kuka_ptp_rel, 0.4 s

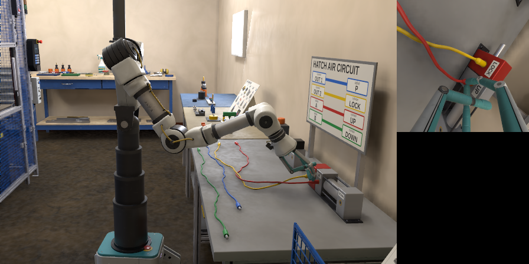R joints 31 5 7 84 11 -80 -14, 747 -337 57, 59 8 -80, 79 10 60, 41, tips 0 53 154, 6 10 198, -6 14 198. Torso joints 423. Base. Camera 401 -1666 545, -5 97 -23, 100 5 1

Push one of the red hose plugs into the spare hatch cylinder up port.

PTP_REL {A1 0.09, A2 0.06, A3 0.05, A4 -0.12, A5 0.09, A6 0.01, A7 -0.05}
GRIP(26.1)
SET_index({index_x 7.5, index_y -11.4, index_z 1.5})
SET_middle({middle_x -5.8, middle_y -15.0, middle_z 0.8})
